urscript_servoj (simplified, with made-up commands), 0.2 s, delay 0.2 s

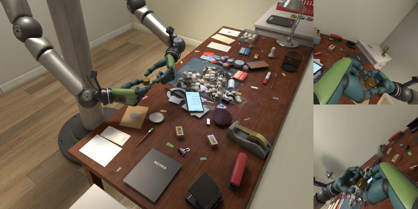R joints 30 2 -34 31 137 -54 -41, 562 59 123, -21 98 -3, 98 21 0, 12, tips 15 29 124, 15 67 125, 7 45 63, -10 42 56, -22 42 51. L joints 18 12 -9 60 97 -56 -17, 567 86 141, -13 -95 -29, -99 14 0, 26, tips 15 -18 124, 15 -76 125, 7 -44 74, -10 -40 66, -22 -39 59. Camera 1168 -361 648, -59 47 -65, 62 79 0
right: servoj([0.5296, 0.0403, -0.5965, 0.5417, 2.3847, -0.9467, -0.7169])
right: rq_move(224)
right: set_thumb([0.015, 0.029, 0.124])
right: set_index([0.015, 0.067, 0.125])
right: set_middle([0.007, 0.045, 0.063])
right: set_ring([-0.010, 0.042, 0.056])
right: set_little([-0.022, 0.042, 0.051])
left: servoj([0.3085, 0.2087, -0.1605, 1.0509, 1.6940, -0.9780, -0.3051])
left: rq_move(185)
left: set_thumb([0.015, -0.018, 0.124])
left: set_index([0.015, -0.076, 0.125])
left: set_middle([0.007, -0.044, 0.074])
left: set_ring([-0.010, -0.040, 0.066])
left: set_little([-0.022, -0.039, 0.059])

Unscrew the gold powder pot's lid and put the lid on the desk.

right: rq_move(255)
right: set_thumb([0.017, 0.049, 0.118])
right: set_index([0.019, 0.046, 0.118])
right: set_little([-0.021, 0.041, 0.051])
left: servoj([0.2813, 0.1677, -0.1490, 1.0634, 1.7096, -0.9516, -0.3180])
left: rq_move(196)
left: set_thumb([0.015, -0.019, 0.124])
left: set_index([0.015, -0.074, 0.125])
left: set_ring([-0.010, -0.040, 0.065])
left: set_little([-0.021, -0.039, 0.059])
